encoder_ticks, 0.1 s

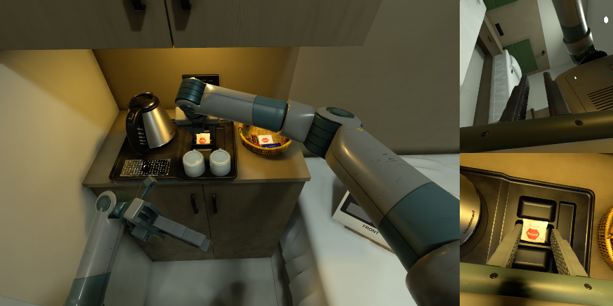R joints 74 5 -80 82 -133 89 74, 722 75 937, 45 0 -89, 0 -100 0, 53. L joints 2 15 -6 118 118 -98 19, 310 53 997, -44 -89 11, -9 17 98, 28. Torso joints 743. Base. Head -2 47. Camera 135 -1 1467, 68 -3 -73, -4 -100 0
2888,2101,1142,2980,531,3060,2886,53,2066,2217,1981,3394,3396,930,2269,28,743,0,0,2048,2024,2584

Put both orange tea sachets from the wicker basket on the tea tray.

2907,2139,1159,3019,556,3080,2875,60,2066,2217,1980,3393,3396,930,2269,28,743,0,0,2048,2024,2584
